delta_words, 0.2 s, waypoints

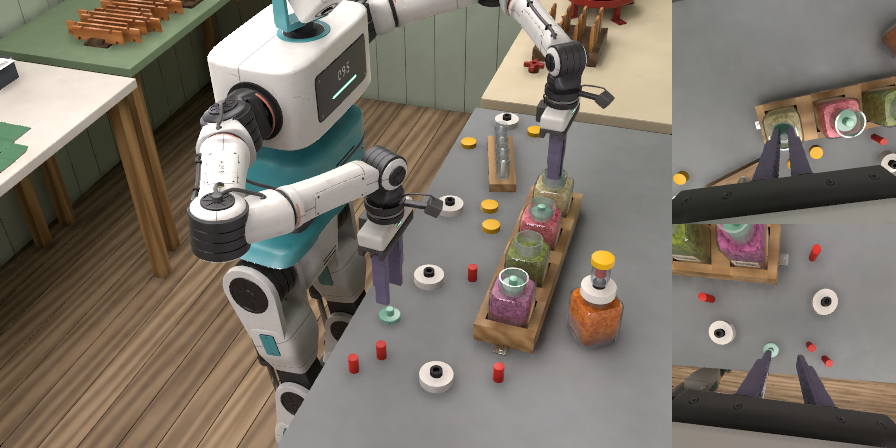R 20 987 1097, 0 100 0, -46 0 -89, 46. L 380 975 1410, 0 100 0, -46 0 -89, 14. Base. Camera 1096, -5 61 79, 100 8 0

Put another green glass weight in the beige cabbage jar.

R down 3 away 5 L right 0 tipaway 0 open 15 B500500500
